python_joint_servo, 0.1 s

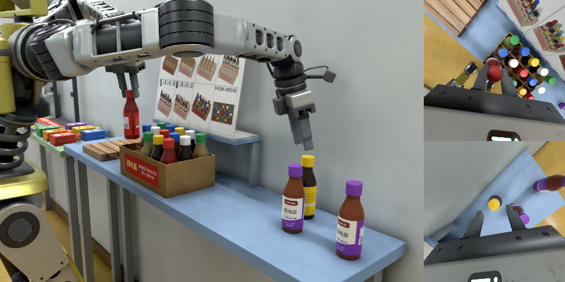R joints 115 70 -122 85 -92 71 -134, 493 -480 186, 23 -13 -96, -51 -86 0, 50. L joints 123 21 -104 122 -76 82 -54, 337 56 258, 22 13 -97, 49 -87 0, 28. Torso joints 429. Base. Camera -213 -1031 390, 61 76 -23, 78 -62 0
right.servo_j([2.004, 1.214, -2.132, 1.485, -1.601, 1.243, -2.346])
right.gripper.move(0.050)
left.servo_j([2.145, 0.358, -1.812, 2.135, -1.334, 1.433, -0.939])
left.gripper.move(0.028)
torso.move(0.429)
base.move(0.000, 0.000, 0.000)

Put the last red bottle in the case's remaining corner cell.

left.servo_j([2.101, 0.344, -1.850, 2.154, -1.397, 1.400, -0.901])
left.gripper.move(0.000)
